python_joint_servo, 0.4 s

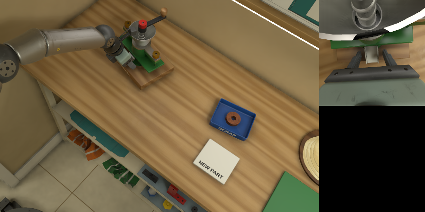R joints -14 64 -24 60 20 35 8, 814 7 55, 43 -11 -90, -26 -97 0, 64. Torso joints 579. Base. Camera 225 -476 1052, 44 23 -87, 60 -79 10
arm.servo_j([-0.242, 1.121, -0.412, 1.041, 0.358, 0.603, 0.143])
arm.gripper.move(0.064)
torso.move(0.579)
base.move(0.000, 0.000, 0.000)

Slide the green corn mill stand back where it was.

arm.servo_j([-0.261, 1.068, -0.419, 1.092, 0.347, 0.583, 0.137])
